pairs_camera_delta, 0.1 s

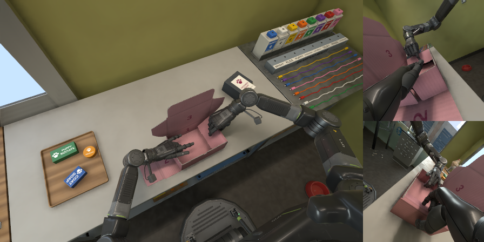R 160 53 895, -19 56 81, -86 31 -42, 25, tips 15 19 124, 15 75 126, 6 44 74, -10 40 66, -21 39 59. L -17 165 877, 43 38 81, -74 67 7, 0, tips 55 -104 75, 26 -141 100, 3 -62 125, -13 -61 121, -40 -122 86. Base. Camera 859, 4 -49 -87

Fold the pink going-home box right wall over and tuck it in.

R: position x=-2 y=+7 z=+10 rotation rx=+5.0 ry=+8.2 rz=-4.4 grip=-1 thumb thumb_x=+0 thumb_y=+0 thumb_z=+0 index index_x=+0 index_y=-1 index_z=+0 middle middle_x=+0 middle_y=+0 middle_z=+1 ring ring_x=+0 ring_y=+0 ring_z=+1 little little_x=+0 little_y=+0 little_z=+0 | L: position x=+0 y=+3 z=+3 rotation rx=-0.7 ry=+0.3 rz=-0.1 thumb thumb_x=+0 thumb_y=+0 thumb_z=+0 index index_x=+0 index_y=-1 index_z=-1 middle middle_x=+0 middle_y=+1 middle_z=+0 ring ring_x=+0 ring_y=+0 ring_z=+0 little little_x=+0 little_y=+0 little_z=+0
